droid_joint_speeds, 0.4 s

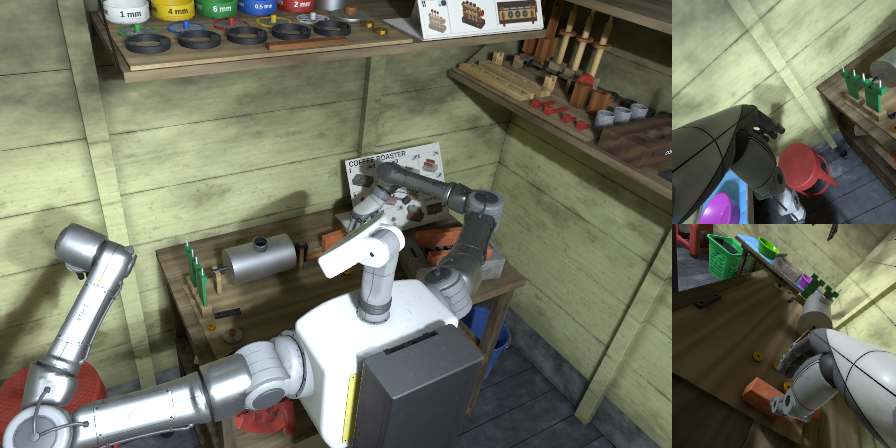R joints 67 74 -63 87 126 -72 -68, 636 -367 114, 0 0 -100, 1 100 0, 36, tips 14 25 134, 25 77 135, 7 77 136, -11 43 71. L joints 10 86 26 129 85 -92 39, 486 470 320, -1 0 -100, -100 0 1, 104, tips 9 10 133, 25 -112 135, 7 -113 135, -11 -113 131. Torso joints 651. Base. Camera -572 500 1202, 69 -43 -58, -49 -87 7

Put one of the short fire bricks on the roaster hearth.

[0.00, 0.00, 0.00, 0.00, 0.00, 0.00, 0.00, 0.65, 0.000, 0.000, 0.000, 0.000, 0.000, 0.000, 0.000, 0.000, 0.000, 0.000, 0.000, 0.000, 0.00, 0.00, 0.00, 0.00, 0.00, 0.00, 0.00, 0.00, 0.000, 0.000, 0.000, 0.000, 0.000, 0.000, 0.000, 0.000, 0.000, 0.000, 0.000, 0.000, 0.000, 0.057, -0.001, 0.001]
